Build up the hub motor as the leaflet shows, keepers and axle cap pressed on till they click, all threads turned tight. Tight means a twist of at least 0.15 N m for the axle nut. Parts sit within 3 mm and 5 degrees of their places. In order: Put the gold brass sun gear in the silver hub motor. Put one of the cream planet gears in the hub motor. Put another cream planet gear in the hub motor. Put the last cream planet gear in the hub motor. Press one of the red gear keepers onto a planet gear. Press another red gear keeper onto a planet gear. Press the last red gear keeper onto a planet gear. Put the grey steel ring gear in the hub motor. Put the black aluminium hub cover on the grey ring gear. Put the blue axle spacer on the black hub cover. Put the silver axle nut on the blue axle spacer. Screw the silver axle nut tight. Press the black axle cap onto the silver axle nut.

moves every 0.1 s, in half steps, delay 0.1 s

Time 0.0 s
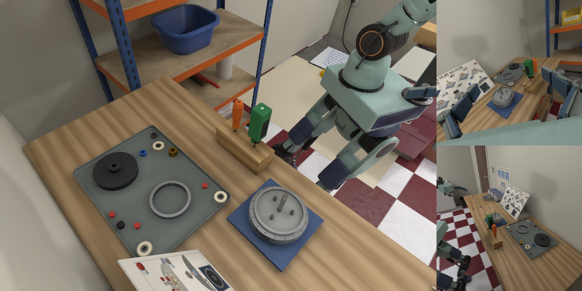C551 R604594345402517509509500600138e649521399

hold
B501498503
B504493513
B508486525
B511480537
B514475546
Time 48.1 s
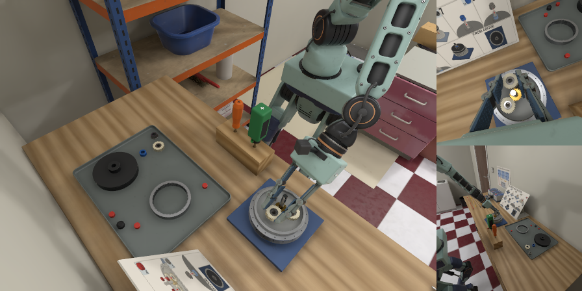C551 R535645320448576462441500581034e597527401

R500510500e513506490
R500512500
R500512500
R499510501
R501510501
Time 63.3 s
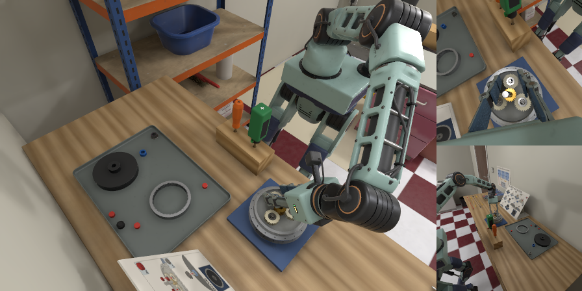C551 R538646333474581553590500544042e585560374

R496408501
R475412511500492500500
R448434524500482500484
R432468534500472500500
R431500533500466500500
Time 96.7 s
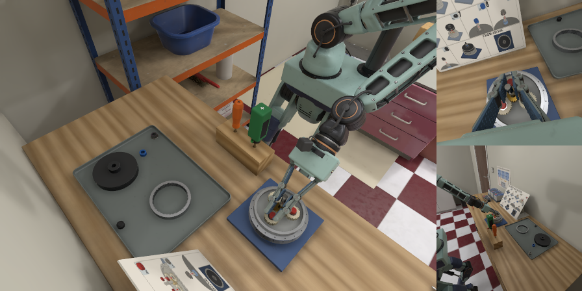C551 R536648320445564447431501572015e635548392

hold
hold
R499498501
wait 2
R500498500501500501510
R500498500501500501507
R500498500
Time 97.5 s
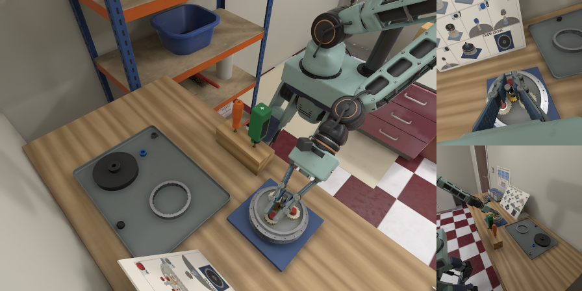C551 R536648320444564447431500572020e635548392

hold
R500486500
R500460500
R499434501
R494418503
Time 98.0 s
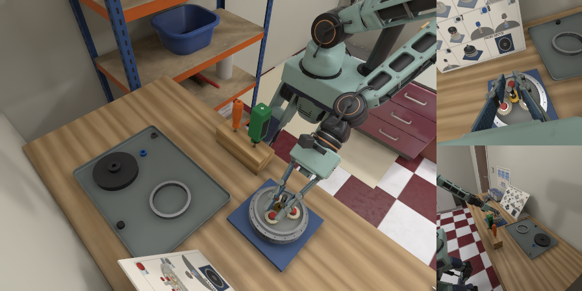C551 R536642320444564447431500572022e632540397

R473422507501504499500
R442444518504512496500
R417478524504518493540
R410508526504522493540
R410524528504524493540
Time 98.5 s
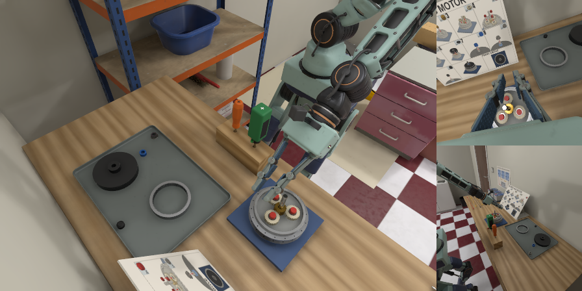C551 R522628325441567455439500579025e611527404

R410530528504526493540
R410530528506528492540
R411532530506528492540
R408532530504528490540
R412532528504528490540
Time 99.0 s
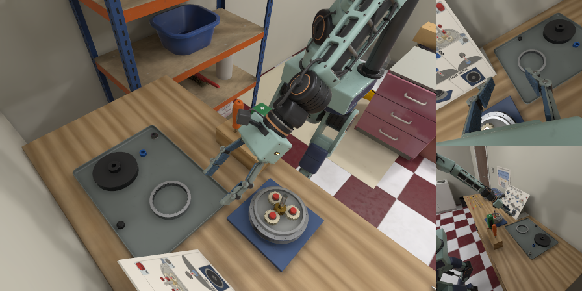C551 R496636333438574474462500592091e589530397

R412534528503526492534
R412540525501524490500e425538476
R421548523500522492500e432544475
R434554518501520493500
R455554511501514496500
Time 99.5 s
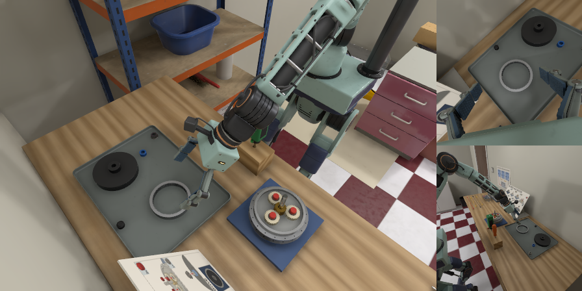C551 R473648340440580491485500599132e568541391

R476546504499508499500
R492530500
R497512500
hold
hold
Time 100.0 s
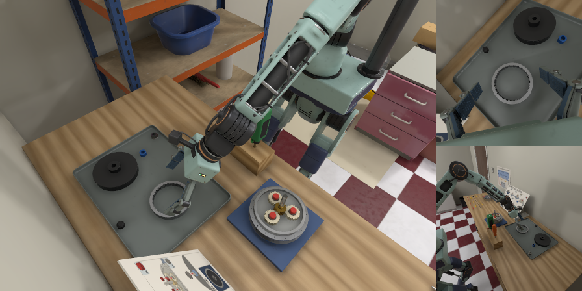C551 R468657341441581494490500600132e565546388

hold
R496514499
R489530497
R489540497
R493538499
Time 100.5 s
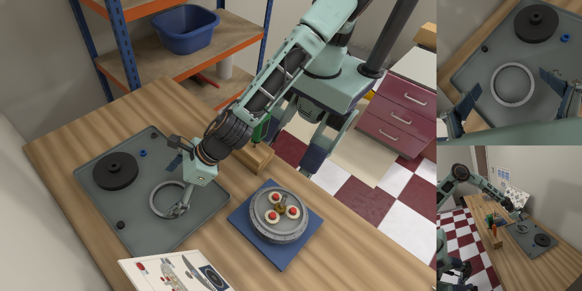C551 R466662341441581494490500600132e563550386

R499530501500500500500
R500520500
R500510500
R500502500
hold
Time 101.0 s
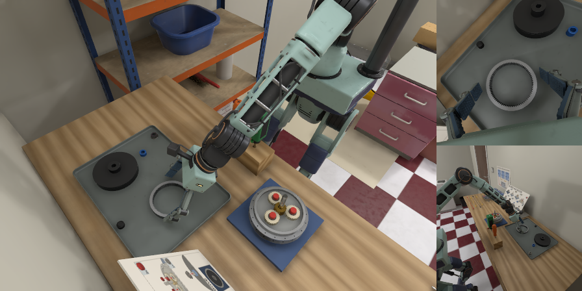C551 R466667341441581494490500600132e562553384

R500498500500500500460
R500500500500500500460
R500500500500500500460
R500500500500500500460
R500500500500500500490
R500500500500500500490
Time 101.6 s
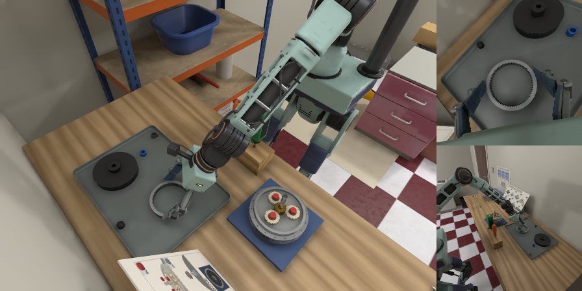C551 R466667341441581494490500600115e563553384

R500500500500500500490
hold
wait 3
R500472500
R501440499
R508412497500494500500
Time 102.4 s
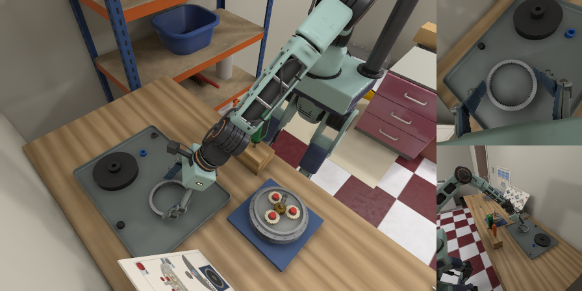C551 R466661341441581494490500600114e563549386

R521402496500490500500
R547410490500486500500
R574430486500486500500e551444534
R588448480500486500500e562452525
R596460477501484499500
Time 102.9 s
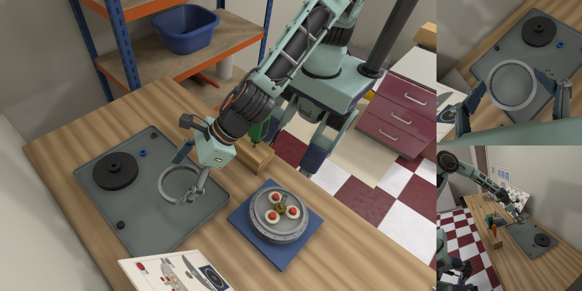C551 R481640338443581487478500598114e574533397

R598466479500482500500
R599468480500482500500
R602468480501484499500
R600468479501484499500
R599468477500484500500
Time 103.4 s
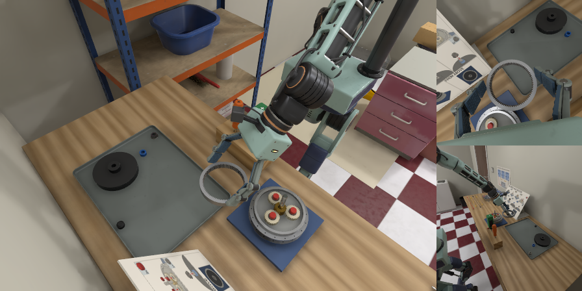C551 R508631332446581478462500593114e588523407

R600470479500484500500
R600476479500486500500
R596486480500488500500
R583518482501490499500e537504497
R566552484501494499500e538518470
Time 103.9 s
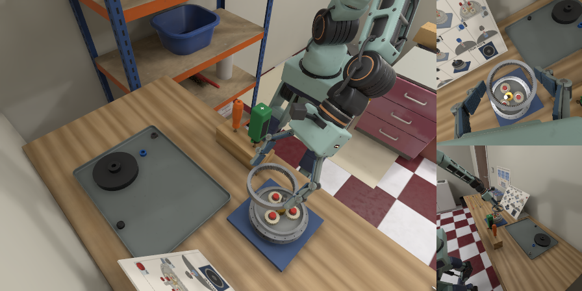C551 R534628326449581471451500587114e598519412

R538576490e533528453
R513580496e525534449
R500562500e517530460
R499540501e511520475
R501518501e507510487
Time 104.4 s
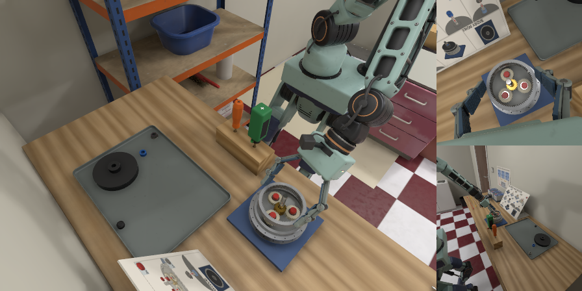C551 R539646324449581471450500587114e604527401

Re501502496
hold
hold
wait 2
R500500500
R500504500
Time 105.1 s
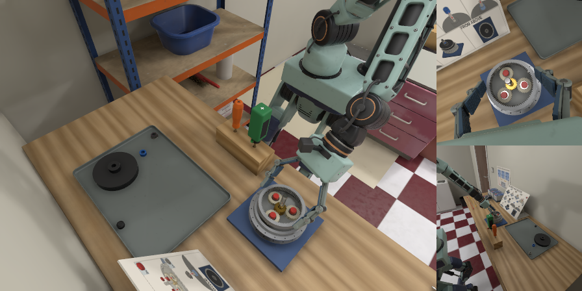C551 R539647324449581471450500587114e605528400

R499508501
R500510503
R501510501
R503510500
R501512501
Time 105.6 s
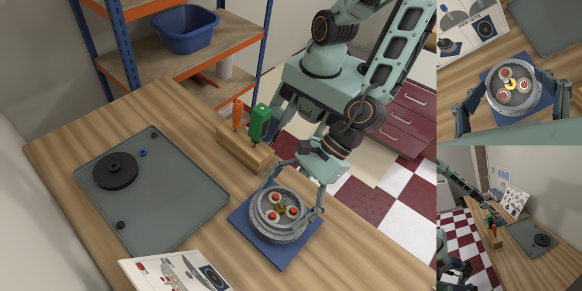C551 R539650325449581471450500587114e606529398

R500510500
R500508500
R500506500
R500498500
hold
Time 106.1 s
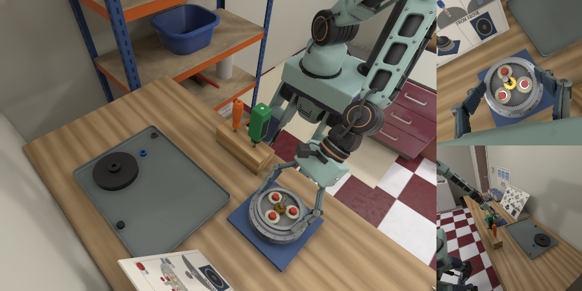C551 R539651324449581471450500587114e607530397

hold
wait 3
R500500500500500500510
R501500501500500500508
hold
hold
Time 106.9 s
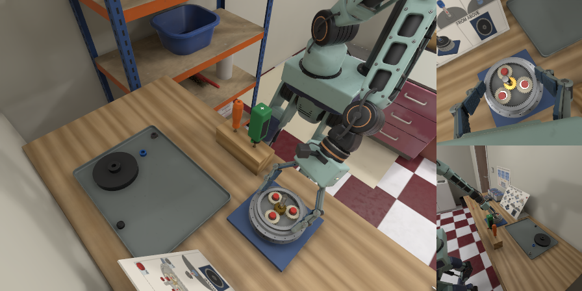C551 R539651324449581471450500587123e606530397

hold
R500480500
R500452500
R497424503
R493408501
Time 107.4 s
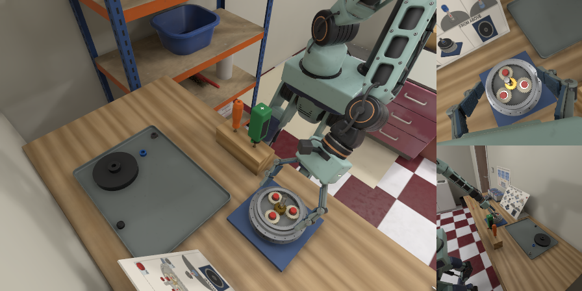C551 R539644325449581471450500587123e603525404

R472418508
R442432521500502500460
R418462531499506501460
R410490534499506501460
R407508534500506503460
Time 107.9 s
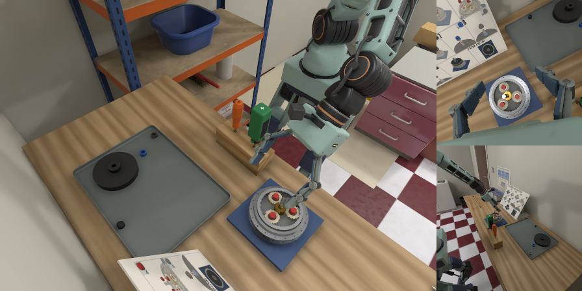C551 R525627330448581471452500588108e593519414

R404512537500508503460
R405512535499508501466
R402512535497508503500
R404512537499508504500e467514482
R404512537500510503500e462516482
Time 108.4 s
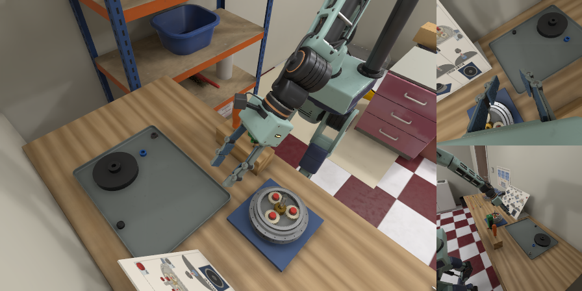C551 R498630340445579475458500591054e583521410

R405512535499510501500
R404512537497508503500
R402512535499508504500
R405512535499508504500
R404512537500508503500
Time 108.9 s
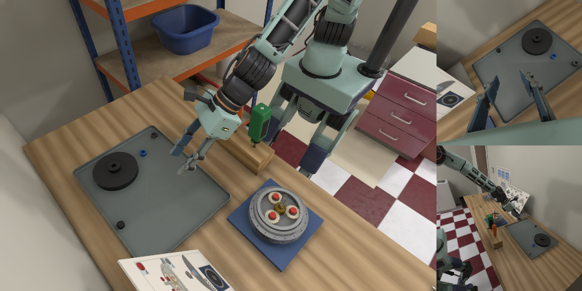C551 R472634350441578479466500594054e568527408

R404512537500508503500
R405512535497508503500
R405514535497508503500
R402518535500508503500
R404524534500506503500
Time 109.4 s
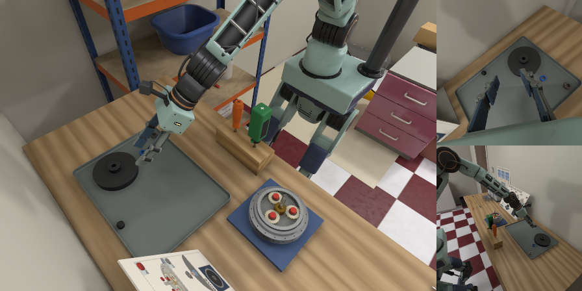C551 R445637361438577483474500597054e549535410

R417534527499506504500
R429546523
R452548511499502501500
R475540503499502501500
R492526497
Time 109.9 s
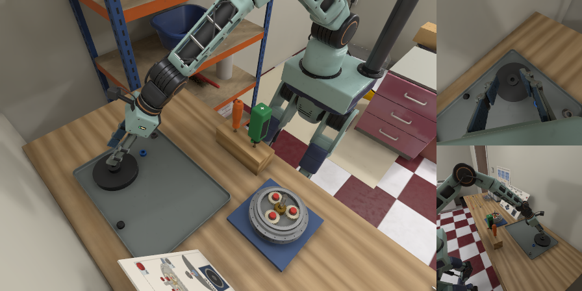C551 R426648367437576486478500598054e536547409

R500510497
hold
hold
R493514499
R487530499
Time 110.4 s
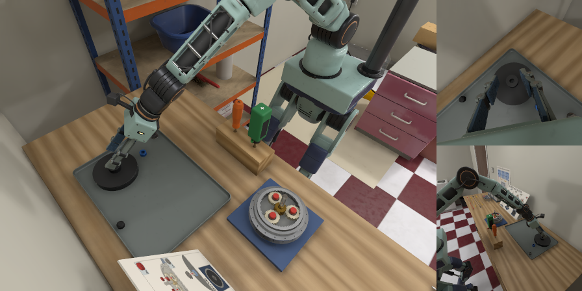C551 R426651367436575486478500598054e536548408

R487540499
R493536499
R499528499
R500520500
R500510500
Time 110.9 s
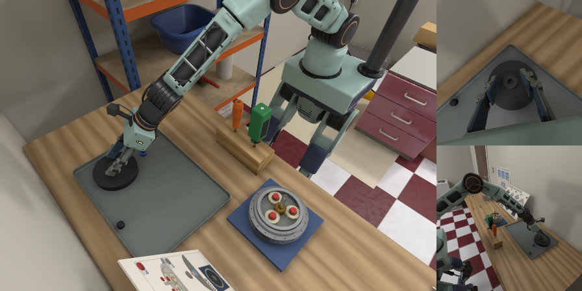C551 R424660366436576486478500598054e533554405

hold
hold
R500500500500500500460
R500500500500500500460
R500500500500500500460
R500500500500500500460
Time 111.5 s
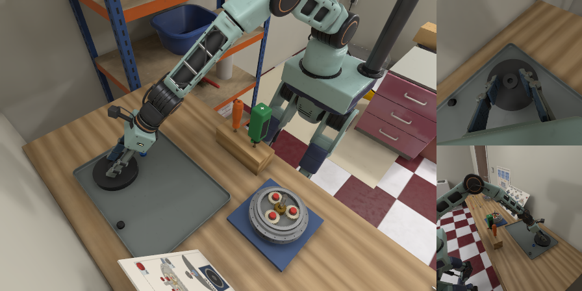C551 R424661366436575486478500598040e533555405

R500500500500500500466
hold
hold
hold
R503470500
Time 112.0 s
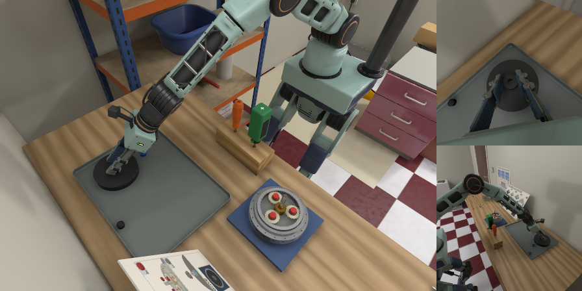C551 R424661366436575486478500598033e533555405

R508438497
R531418489500498500500e537444511
R557420480e557436503
R579438472500496500500e568442494
R592454467500496500500e576448486
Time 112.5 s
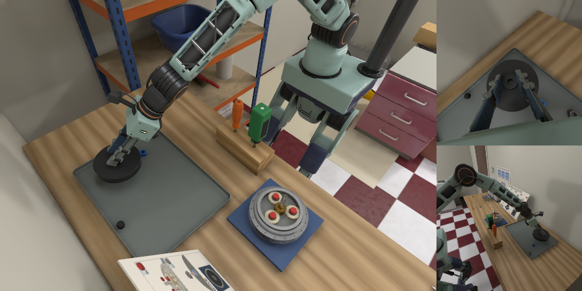C551 R432644363436575485477500597033e545540407

R599468466500496500500
R603472465501496499500
R602476466501496499500
R602476466500494500500
R602476466500494500500
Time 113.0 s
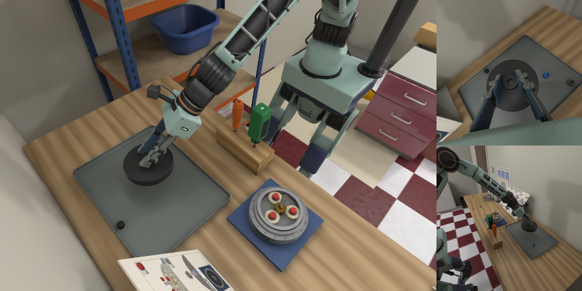C551 R459636354437575482473500596033e567529404

R603474465501496499500
R602474463501496499500
R602476463500494500500e575482507
R602476466500494500500
R603476465500494500500
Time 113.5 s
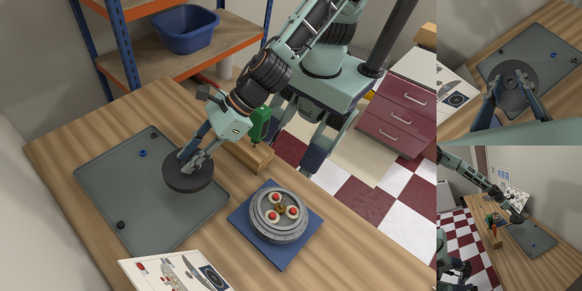C551 R487629344438575478467500594033e587523406

R602474463503494500500
R600476465503494500500
R600476465500496500500
R600474465500496500500
R599476466500496500500e540494520
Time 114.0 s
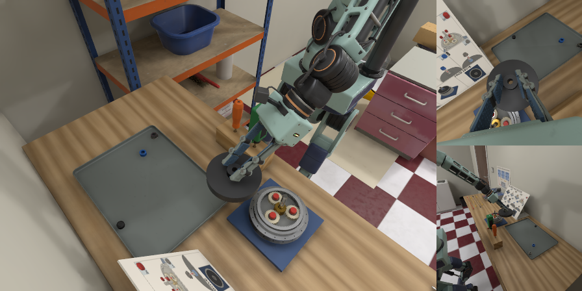C551 R516622334439575476463500593033e600520413

R598480465500494500500e538496516
R589496467
R578514470
R547530482500498500500
R517532494
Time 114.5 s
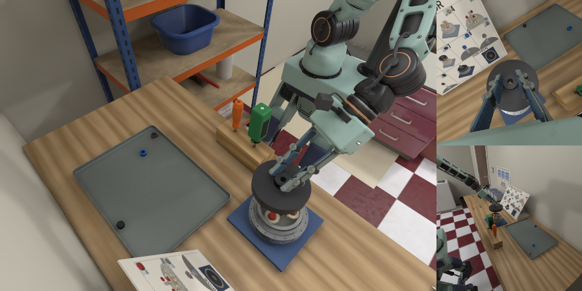C551 R540621325440575474460500592033e609521412

R503520500
R500506500
hold
hold
hold
R500500500
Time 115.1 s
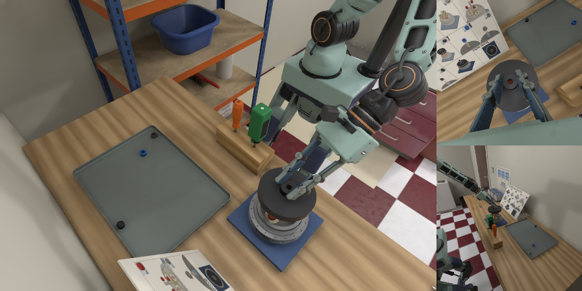C551 R540625325440575473459500591033e610522411

R499502501
R500506503
R501508501
R501510499
R500510500
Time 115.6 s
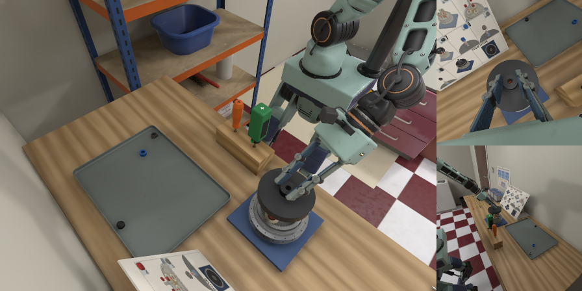C551 R540627325440575473459500591033e611523410

R500510500
R500510500
R500510500
R500510500
R501510501
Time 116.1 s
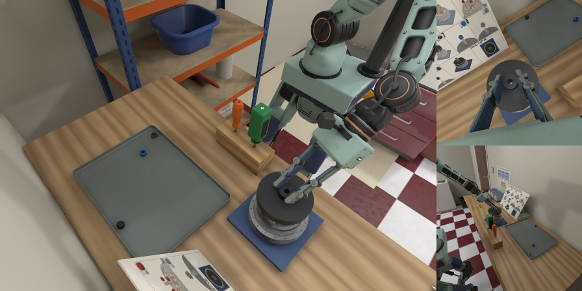C551 R540630325440575473459499591033e611524408

R501510501
R500498500
hold
hold
hold
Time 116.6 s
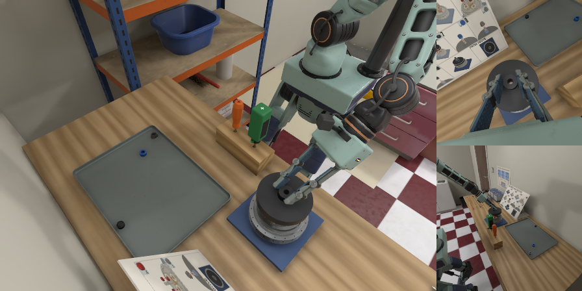C551 R540631325440575473459500591033e611524407

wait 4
R503500500
R503502500
R500506500
R500510500
R500512500
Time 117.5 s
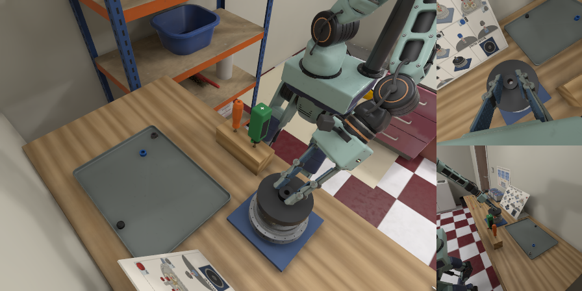C551 R541632325440575473459500591033e612525407

R500510500
R499510501
R499510501
R500510500
R500512500
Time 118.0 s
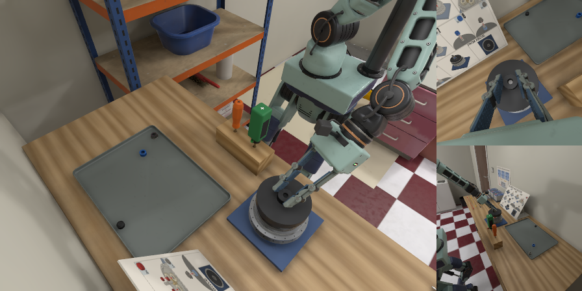C551 R541635325440575473459500591033e613526405

R500512500
R500510500
R500498500
hold
hold
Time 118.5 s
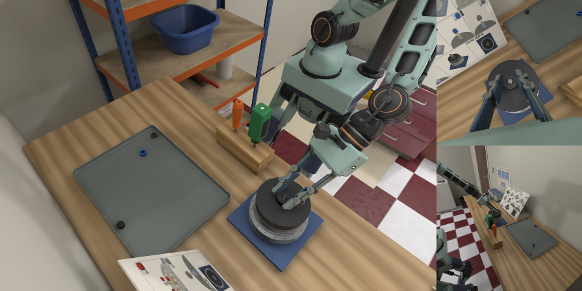C551 R541636325440575473459500591033e613527404

hold
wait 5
R501504501
R501508501
R500510500
R500510500
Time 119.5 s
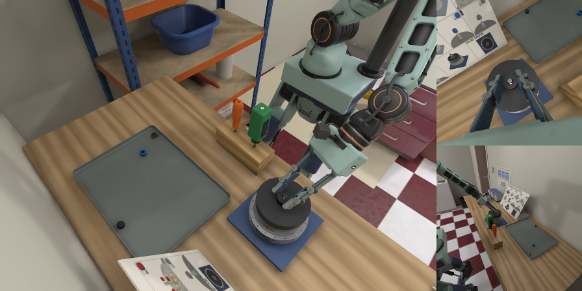C551 R541638325440575473459500591033e614528403

R500510500
R500510500
R500510500
R500510500
R500510500
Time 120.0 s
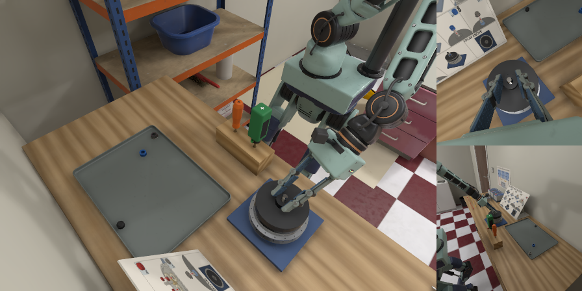C551 R541641325440575473459500591033e615529401

R500512500
R500512500
R500510500
R500498500
R500498500
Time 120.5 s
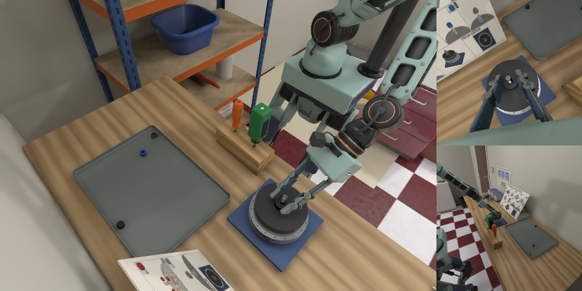C551 R541643325440575473459500591033e616531400

hold
hold
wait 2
R500498500500500500510
R500500500500500500509
hold
